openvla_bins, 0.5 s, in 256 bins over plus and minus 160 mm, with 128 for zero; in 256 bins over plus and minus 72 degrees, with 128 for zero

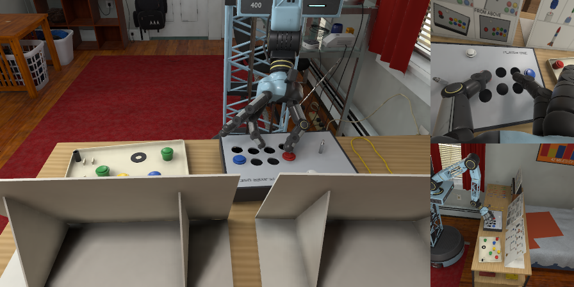R 145 -4 769, -13 96 -23, -99 -15 -4, 44, tips 0 -35 176, 30 122 159, 0 32 178, -30 125 157. Camera 537, 0 -81 -59

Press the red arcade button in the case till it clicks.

127 134 133 128 128 128 74 128 128 128 128 128 128 128 128 128 128 128 128
